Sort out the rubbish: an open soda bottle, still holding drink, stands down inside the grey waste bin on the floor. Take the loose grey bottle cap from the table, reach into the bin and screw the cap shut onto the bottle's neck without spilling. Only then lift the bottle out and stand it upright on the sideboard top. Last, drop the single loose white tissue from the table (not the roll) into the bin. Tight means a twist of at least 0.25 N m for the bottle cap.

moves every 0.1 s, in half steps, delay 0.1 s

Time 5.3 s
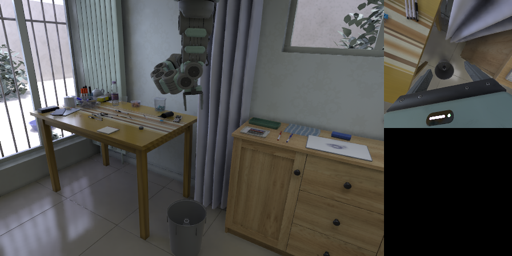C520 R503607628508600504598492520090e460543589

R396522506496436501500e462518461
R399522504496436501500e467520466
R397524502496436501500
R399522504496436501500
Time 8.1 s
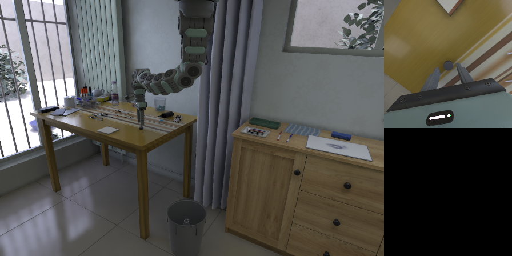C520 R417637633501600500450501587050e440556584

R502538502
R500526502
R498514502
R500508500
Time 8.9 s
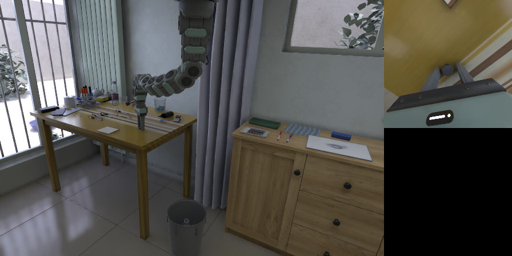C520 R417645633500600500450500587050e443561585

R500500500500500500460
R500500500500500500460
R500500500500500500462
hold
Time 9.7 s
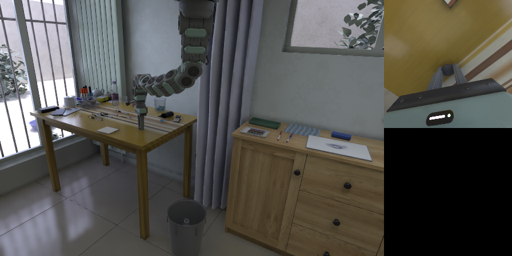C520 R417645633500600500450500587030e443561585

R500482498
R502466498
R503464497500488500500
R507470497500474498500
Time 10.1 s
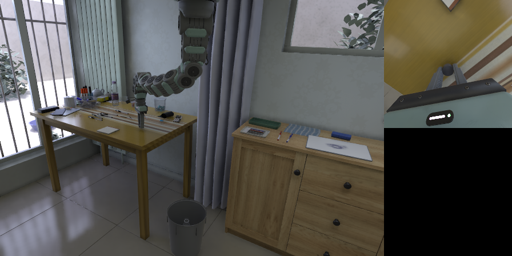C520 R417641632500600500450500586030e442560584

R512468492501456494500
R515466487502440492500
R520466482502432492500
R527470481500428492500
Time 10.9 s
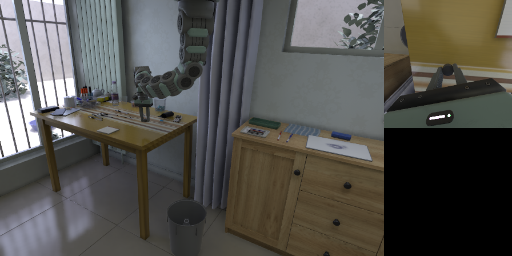C520 R426629626505600504403504522030e437556571

R546496467498428489500e503506451
R547502463497428487500e503502447
R552506460497428487500e506500446
R554508461497426487500
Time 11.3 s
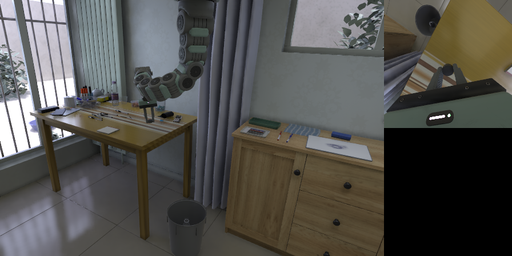C520 R436628618510599507408512464030e438556561

R557514457495426487500
R557518453493428486500
R557520455493428486500e528524447
R557524455493428486500e529518445
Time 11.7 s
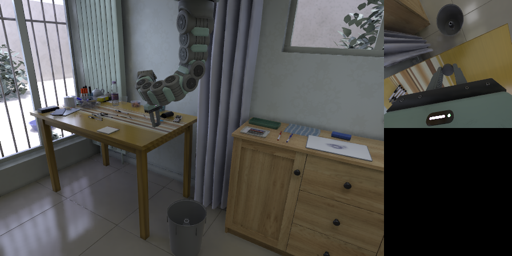C520 R447630610513599509435516426030e442560549

R560528452491428486500e529512443
R559530454491428486500e535518444
R559534454491428484500e545530444
R562538452491430484500
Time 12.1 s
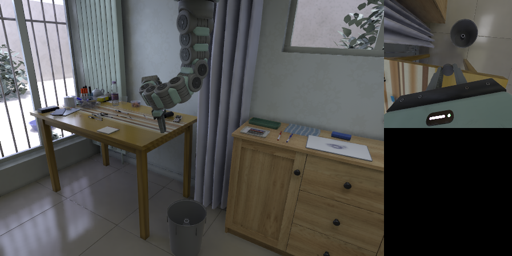C520 R459636601517598511483514403030e449563538

R562540452489430485500e559534445
R559542454487428485500e553522446
R557544455487428483500e551518446
R557546455487430483500e559524447
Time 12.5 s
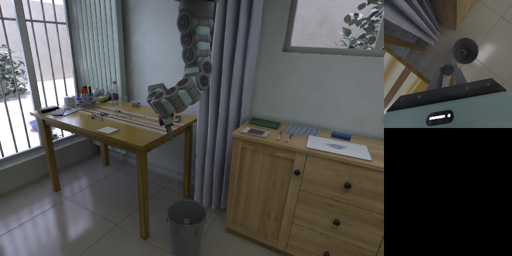C520 R473645590522597514541504409030e460570526

R557548455487432483500e571532448
R556550459487430485500e577536456
R552552458485430484500e578536460
R550554460483432482500e583538465
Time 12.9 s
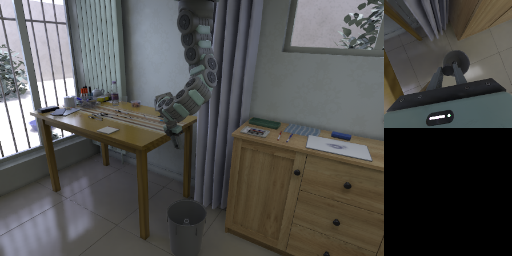C520 R485656581526595517580489441030e474576516

R547556461483432482500e592542473
R547556465483432482500
R544556467482432482500
R539556470482432482500
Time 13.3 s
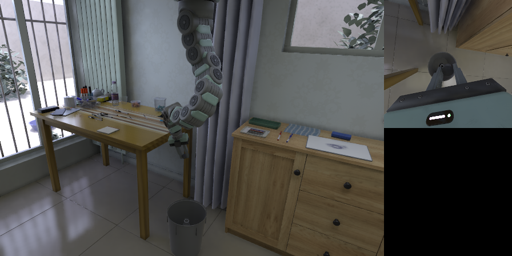C520 R495667573530594519595472488030e492585510

R533558472482432482500e591530516
R530560476480432481500e603530543
R529558482480434481500e599528569
R526560483478434479500e580524585
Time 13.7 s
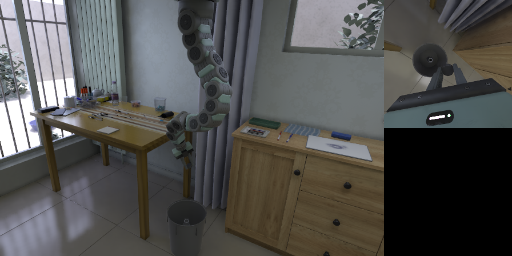C520 R501679568533592522586462533030e511591513

R520560484476434478500e555520596
R512558490476436478500e529518603
R507558495476436478500e504518603
R500556498476438480500e483516597
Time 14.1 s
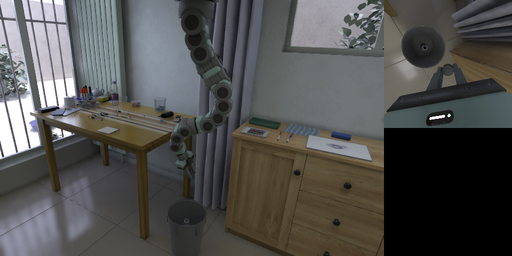C520 R506693565537590525547459578030e524596532

R500546502477448483500e470514581
R498536502483460486500e465510564
R494520501490476492500e474506541
R496508499495490497500e487502524
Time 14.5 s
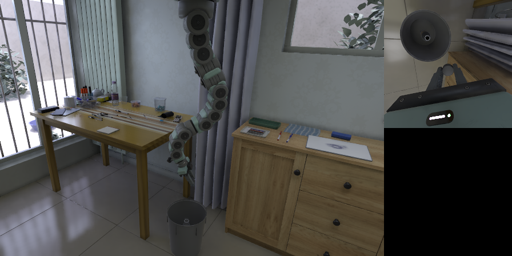C520 R506702565539588526512467594030e518599549

R500502498
hold
R498500498500500500500
R500500500
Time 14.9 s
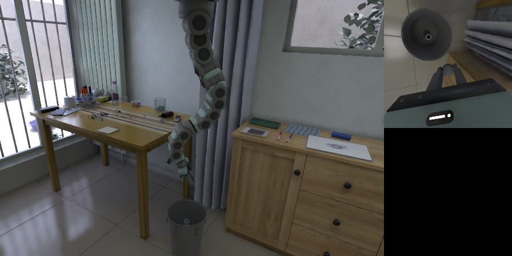C520 R506703565539588525510468594030e516599552

hold
R500502500
R500510500e500510500
R500522500e500522502
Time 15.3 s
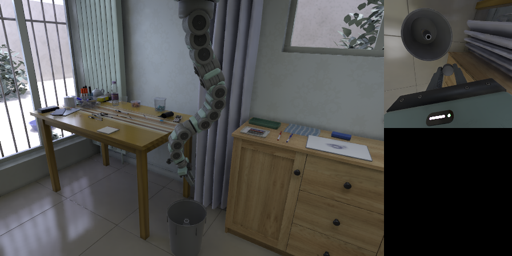C520 R506703565539588526509468594030e516600552

R500532500e502534502
R500542500e500542500
R500552500e497548497
R500554500e497548497
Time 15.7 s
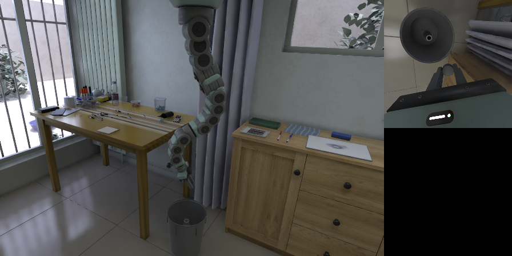C520 R506710565540588526509468594030e516606552

R500550500e498546500
R502544500e500544500
R502540500e504540501
R502540500e502542500
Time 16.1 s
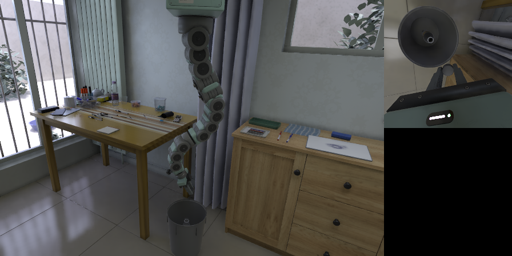C520 R506720565539588526509468594030e515616552

R502542500e500542500
R500540500e500542500
R500540500e502542500
R500542500e502542500
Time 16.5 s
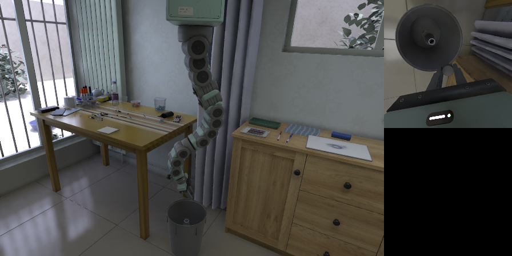C520 R506730565539588526509468594030e515625552

R500544500e500542500
R498542500e500542500
R500542500e502542500
R502544500e502544500
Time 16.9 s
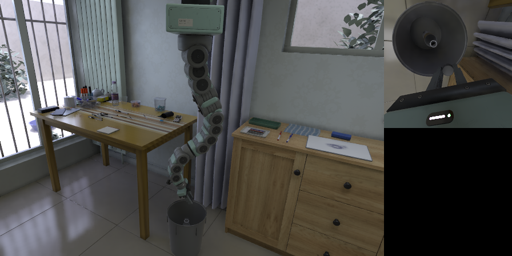C520 R506738565539588526509468594030e515634552

R500544500e500544500
R500544500e500544500
R500538500e503540503
R500528500e507534504
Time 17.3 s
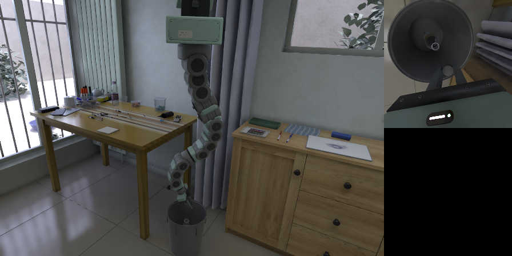C520 R506749565539588526509468594030e515643552

R500514500e506520501
hold
hold
R492518500496492499500e483506511
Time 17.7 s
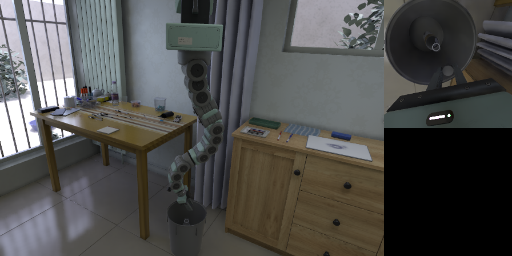C520 R506751565540588526509468594030e517648552

R488534499492484498500e469510520
R479548502488478497500e460518514
R479556502486476497500e454522502
R474562498484472497500e450524493
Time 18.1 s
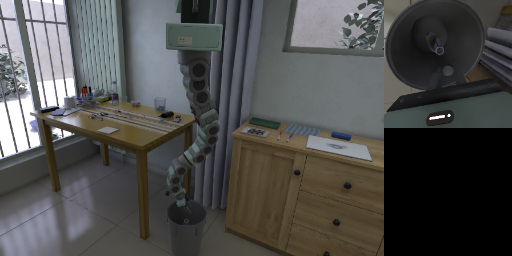C520 R504757565539589525499473596030e511650555

R474560498486472499500e449522489
R480550500488476499500e454518488
R486540499490482498500e454510494
R492530500494490499500e464510496
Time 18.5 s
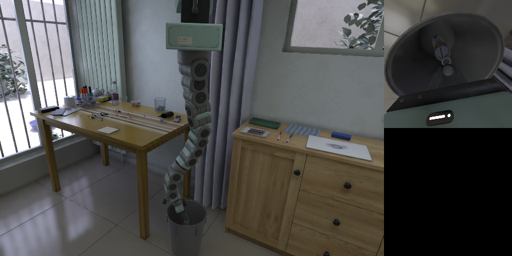C520 R499771565536590523479483596030e500655552

R497520503e478506497
R509510504e494502499
R513506507e502498502
R509504506499500504500e510498508
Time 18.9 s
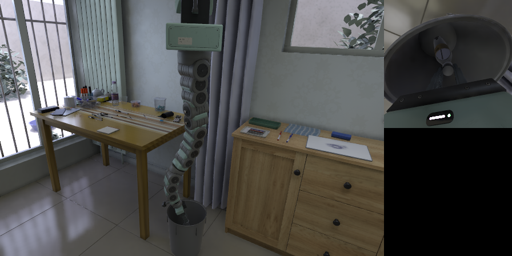C520 R499775566536590523476485596030e494657551

R505504505497500505500e521496517
R507504504491500514500e548490535
R505506503484500525500e570484554
R507506504479500530500
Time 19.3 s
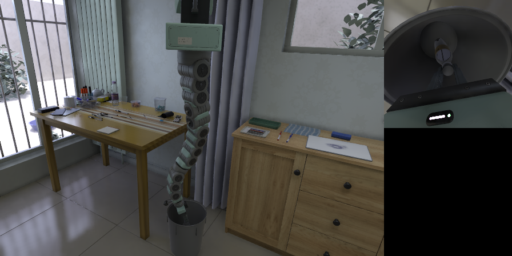C520 R500775566531593520477487596030e499656555

R502506500478500534500
R498506498478500534500
R500504498479500532500
R496504501485500521500
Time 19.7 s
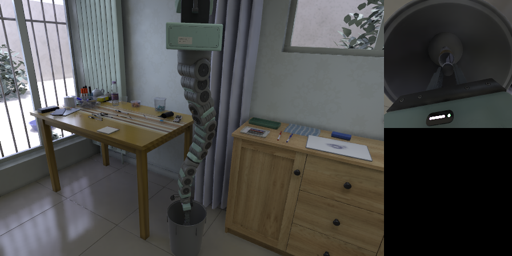C520 R500776566507600504479497598030e514651567

R498504502
R493506494
R493508492500500502500
hold
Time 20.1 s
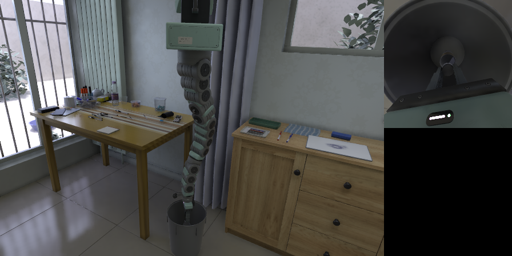C520 R500777567501600500479500598030e516650572

hold
R495510493500516502500
R496512491500534502500
R496516491499540504500
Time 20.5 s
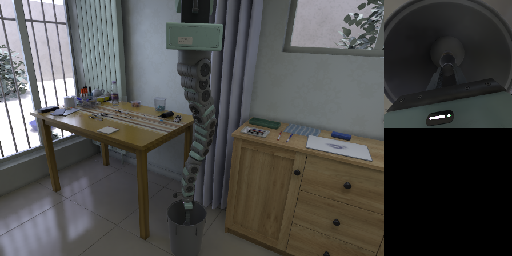C520 R500777567501600500486500599030e516650572

R494518489499546504500
R494518489500572502500
R494518489500600502500
R496518489500612502500
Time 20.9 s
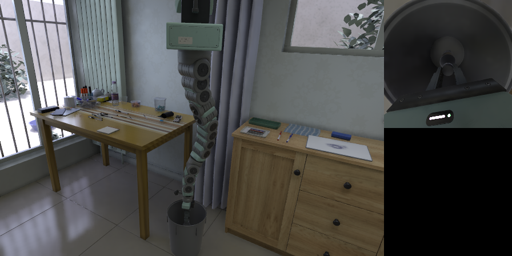C520 R500777567501600500520500598030e518651568

R496518491500616502500
R494518490502616502500
R494518490502616502500
R496518491500618502500
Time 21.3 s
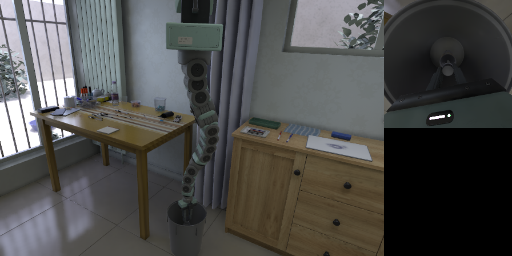C520 R500777567501600500590499543030e521652561

R496518491500618502500
R496518491502616500500
R496518491500616500500
R496518491500616500500
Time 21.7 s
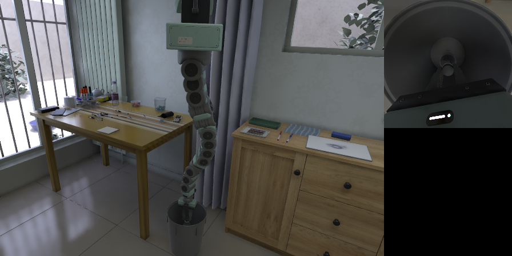C520 R500777567500600500593500462030e521654553

R498518491500616500500
R498516491500616500500
R500516492500618500500
R500516492500618500500
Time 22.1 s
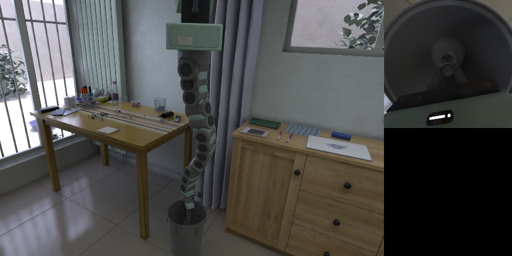C520 R500777567500600500534500406030e518655546

R498516491498616500500
R498516491498616500500
R500516492498616500500
R500516490498616500500
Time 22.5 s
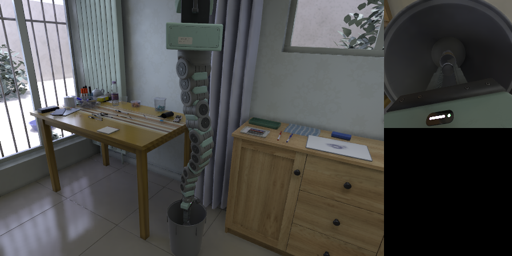C520 R500777567500600501463501407030e514656540

R500516490498616500500
R498516489498616500500
R498516489498618502500
R498516489498618502500
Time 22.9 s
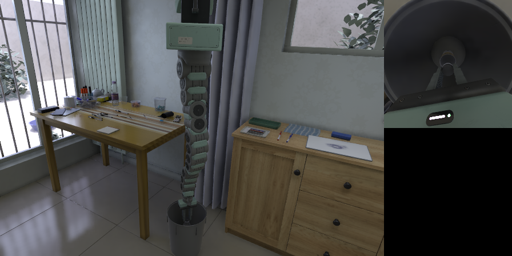C520 R500777567500600501403500475030e508657537

R498514489498616502500
R496514489498616502500
R496514489498616502500
R496514489498616502500
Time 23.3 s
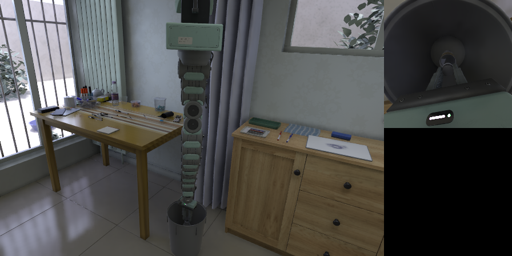C520 R500777567500600501417500555030e502657535

R496514489498616502500
R496514489498616502500
R494514490498616502500
R494514490500616502500
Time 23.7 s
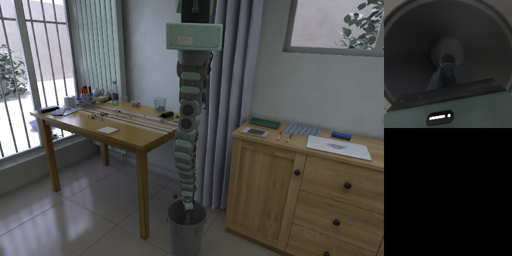C520 R500778567501600501485500599030e495657537

R494514490500612502500
R494518490500586502500
R492522490500560502500
R490526488500546502500
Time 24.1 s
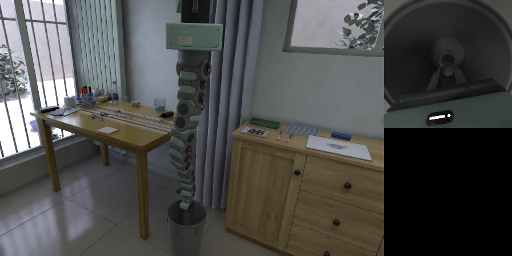C520 R500778567501600500552499586030e489656540

R490528488500546502500
R490530488500570502500
R492530488499598504500
R492530488499612504500
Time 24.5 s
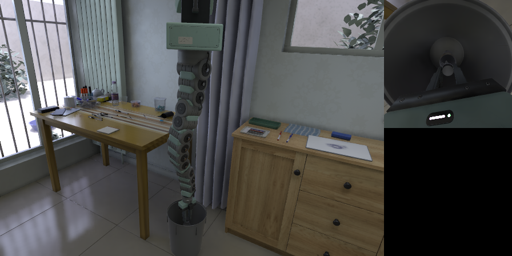C520 R500778567501600501583499555030e487656541

R492530488500614502500
R492528488500610502500
R494528490500600502500
R495528493502564502500
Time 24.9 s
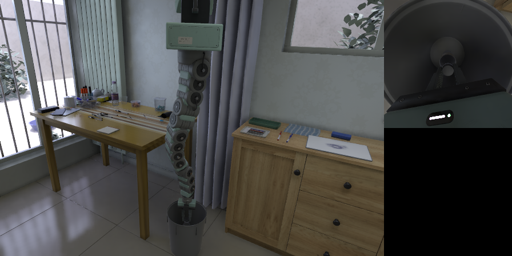C520 R500778566501600500599499489030e483655546

R497528493502526502500
hold
hold
hold
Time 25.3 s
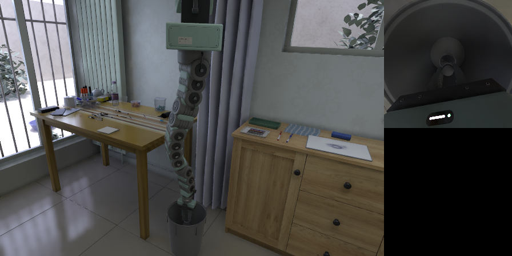C520 R499778566501600500593499463030e482654547

R498522491e538510504
R498514491e538502504
R498504491e534492505
R497490493e526482504
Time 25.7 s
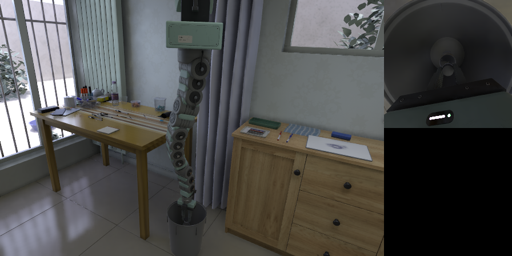C520 R500778566502600500593498462030e483654547

R497474495e518470502
R503458503e510458502
R503450505e498452500
R498442500e487450495
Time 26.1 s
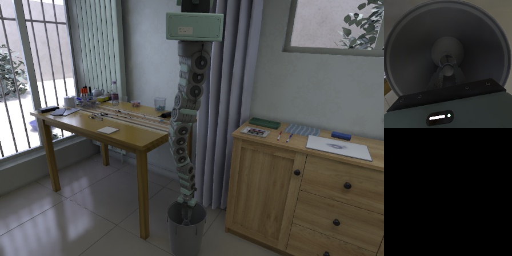C520 R499772566500600500592500462030e486648548

R498442498e485448495
R502446500e492452498
R502452502e498454500
R498454500e500456500
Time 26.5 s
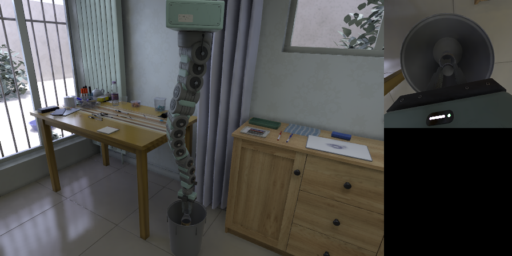C520 R500760565500600500592500462030e484637547

R496454499e498454500
R500452500e498454500
R502452500e498454500
R500456500e502456500
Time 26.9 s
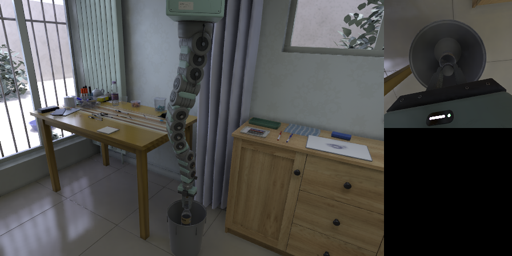C520 R499752565500600500592500462030e484628547

R498456500e502456500
R500454500e500454500
R500452500e498454500
R500454500e500454500
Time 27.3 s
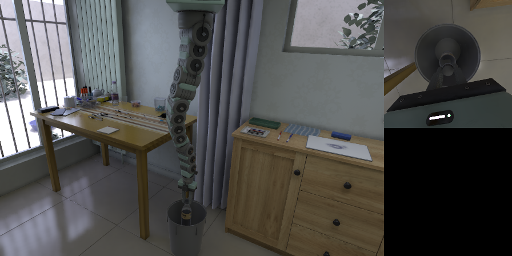C520 R499741565500600500592500462030e484618547

R500452502e500454500
R500452502e498454500
R500454502e500456500
R498454500e498456500
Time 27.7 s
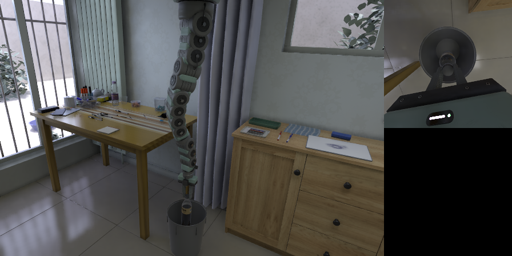C520 R499731565500600500592500462030e484608547

R500454500e500456500
R500454500e500454500
R500454500e500454500
R502452500e498454500
